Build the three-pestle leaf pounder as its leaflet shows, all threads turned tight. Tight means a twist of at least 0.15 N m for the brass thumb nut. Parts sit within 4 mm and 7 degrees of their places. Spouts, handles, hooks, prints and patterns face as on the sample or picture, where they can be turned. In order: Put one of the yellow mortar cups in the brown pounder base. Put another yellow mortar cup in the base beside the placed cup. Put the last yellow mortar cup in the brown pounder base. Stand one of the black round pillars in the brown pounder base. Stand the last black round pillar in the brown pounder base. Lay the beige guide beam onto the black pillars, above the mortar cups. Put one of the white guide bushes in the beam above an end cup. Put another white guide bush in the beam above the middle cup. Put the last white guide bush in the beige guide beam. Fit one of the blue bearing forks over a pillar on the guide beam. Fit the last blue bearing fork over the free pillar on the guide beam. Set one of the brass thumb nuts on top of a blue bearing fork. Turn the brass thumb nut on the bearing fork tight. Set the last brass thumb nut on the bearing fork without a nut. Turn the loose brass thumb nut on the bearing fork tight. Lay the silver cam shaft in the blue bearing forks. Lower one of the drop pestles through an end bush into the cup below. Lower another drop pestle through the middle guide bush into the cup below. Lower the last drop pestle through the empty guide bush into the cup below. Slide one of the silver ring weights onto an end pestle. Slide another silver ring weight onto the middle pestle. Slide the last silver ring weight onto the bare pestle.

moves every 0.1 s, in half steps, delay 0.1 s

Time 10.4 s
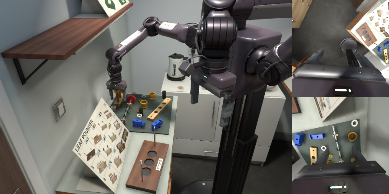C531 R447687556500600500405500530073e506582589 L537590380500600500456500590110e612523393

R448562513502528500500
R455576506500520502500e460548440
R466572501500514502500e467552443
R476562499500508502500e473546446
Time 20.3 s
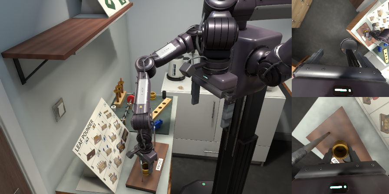C531 R491720447500600500431500572051e495611510 L537590379500600500456500590110e613523393

hold
hold
hold
R502488502500500500510
R501474504
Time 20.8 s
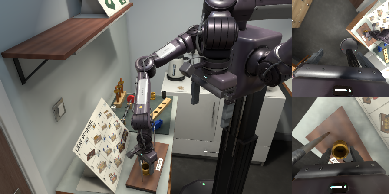C531 R491720447500600500431499572070e495611510 L537590379500600500456500590110e613523393

R499454510
R499440524500504500500
R500448559500512500500
R500464591500520500500
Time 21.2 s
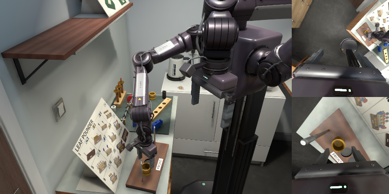C531 R490710450499600500432500574073e492607514 L537590379500600500456500590110e613523393

R498474607500526500500
R497476609500532500500e487478599
R500478607500534498500e496482602
R500480605500534498500e504484602
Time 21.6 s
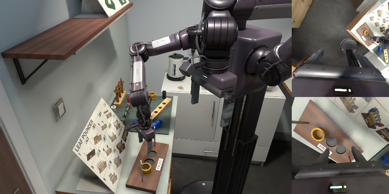C531 R490704473499600500450500586073e487602536 L537590379500600500456500590110e613523393

R500488605500534500500
R500494607500534500500
R499498609500534500500
R499500609500534500500
